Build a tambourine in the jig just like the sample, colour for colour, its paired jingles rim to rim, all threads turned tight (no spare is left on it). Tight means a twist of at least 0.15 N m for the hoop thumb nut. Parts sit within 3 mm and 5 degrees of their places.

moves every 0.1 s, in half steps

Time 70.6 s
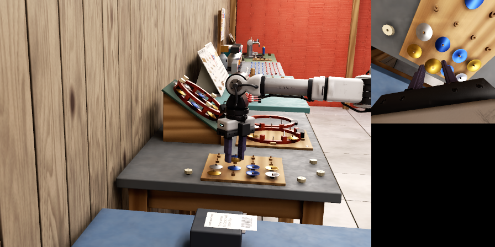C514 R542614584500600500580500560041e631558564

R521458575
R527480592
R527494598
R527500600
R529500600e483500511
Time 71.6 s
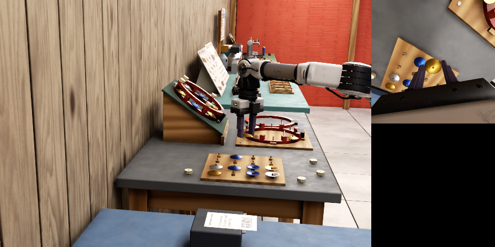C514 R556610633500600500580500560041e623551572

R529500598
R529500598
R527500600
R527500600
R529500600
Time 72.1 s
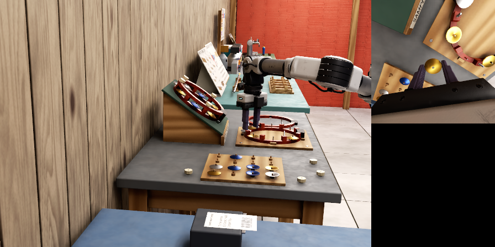C514 R564610663500600500580500560041e611548584

R529500598
R527506594
R519526569
R511546541
R505544516
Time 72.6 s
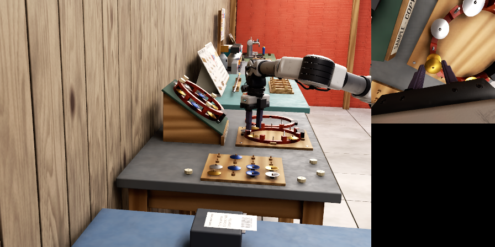C514 R570617681500600499580500560041e602548597

R502530504
R500516500
hold
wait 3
R500502500
R500506500
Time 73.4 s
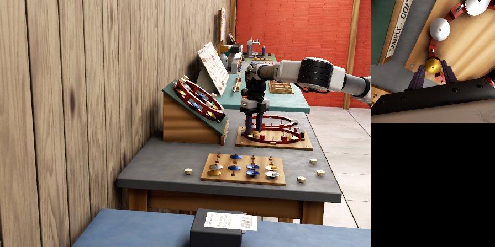C514 R570620681500600500580500560041e601550597

R500512500
R500514500
R500510500
hold
hold
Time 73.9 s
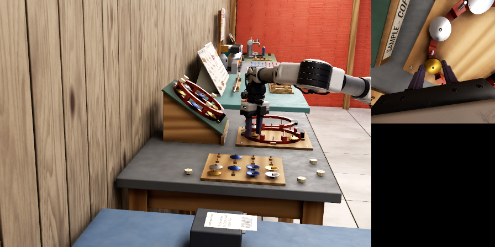C514 R570622681500600500580500560041e600551597

hold
R500500498500500500513
hold
R500500500
hold
hold
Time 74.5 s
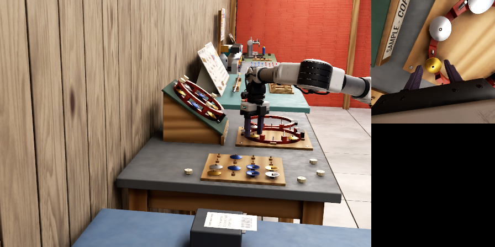C514 R570622681500600500580500560054e600551597

hold
R500486500
R500464500
R501448482
R502444450
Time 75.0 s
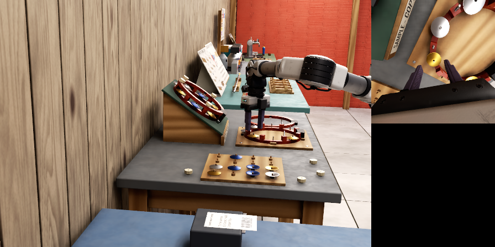C514 R570614679500600500580500559054e602548596

R502456420
R501478402
R502496392
R502502388
R502502390
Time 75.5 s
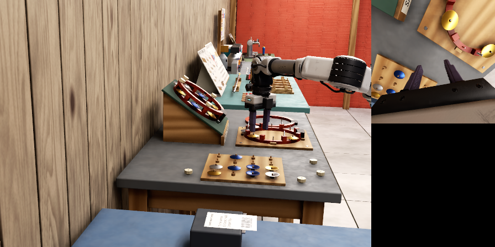C514 R570610654500600500580500560054e618547577

R502500390e570518437
R504500389
R502500388
R502500388
R502500390
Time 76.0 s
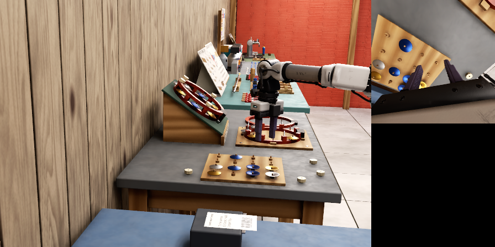C514 R572610621500600501580500560054e638551562

R502502390
R502500390
R503508396
R501522408498500500500
R501534432
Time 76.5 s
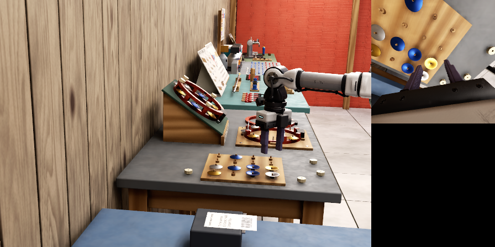C514 R572613594500600500580500559054e653555555

R501538464
R499528488
R500514498
hold
R500500500
hold
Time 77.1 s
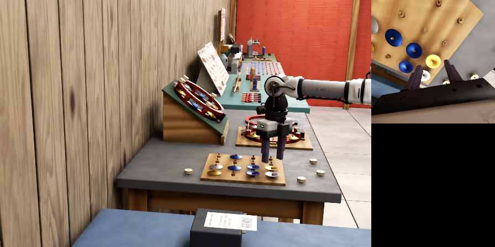C514 R572618591500600500580500559054e655558554

R500504500
R500514500
R500524500
R500528500
R500526500
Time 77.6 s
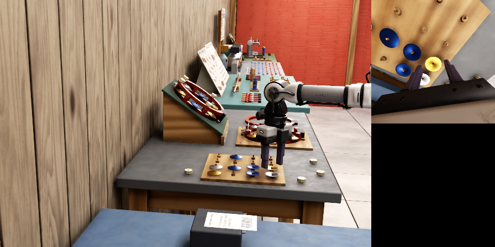C514 R572623591500600500580500559054e655560554

R500518500
R500510500
hold
hold
R500500500500500500483
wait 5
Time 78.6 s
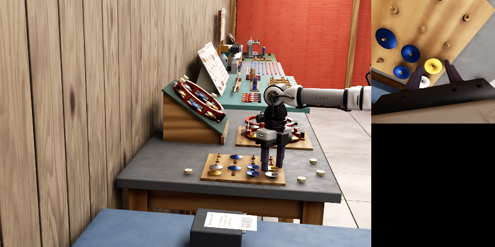C514 R572625591500600500580500559054e655561554

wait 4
R500500500500500500495
hold
hold
R500482500
R500464502
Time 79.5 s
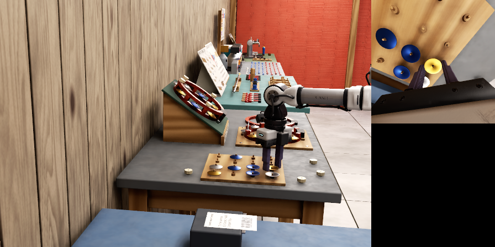C514 R572625591500600500580500559041e655561554

R505442514
R510432529
R520446559
R528470588
R534488604
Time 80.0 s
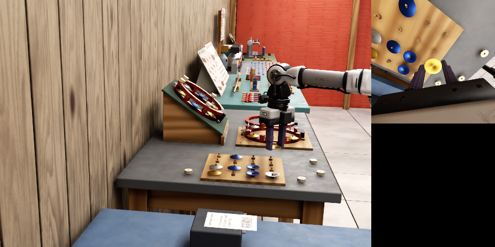C514 R576610603500600500580500559041e653553556

R534498606
R536502604
R536500606
R536500606
R534500606
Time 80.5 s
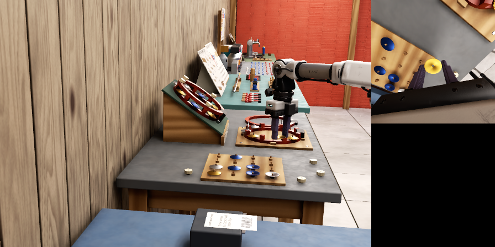C514 R586610632500600499580501560041e642547561

R536500604
R536500604
R536500606
R534500606e418508556
R534500604502500500500e412526562
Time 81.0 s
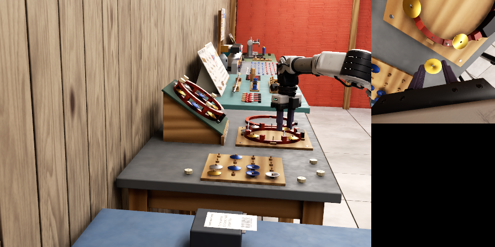C514 R595610660500600499580501560041e623544575

R534500604e419512572
R536500606
R536500606
R536500604e429516597
R534500604e433526601
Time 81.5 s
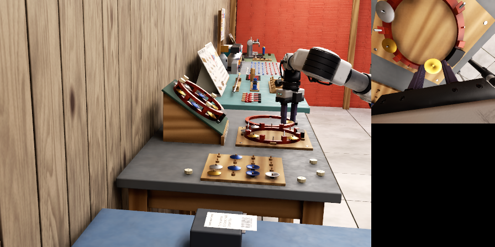C514 R604610688499600499580501560041e602545599

R534500606502500498500
R533502602
R528518580
R518536553
R508538527
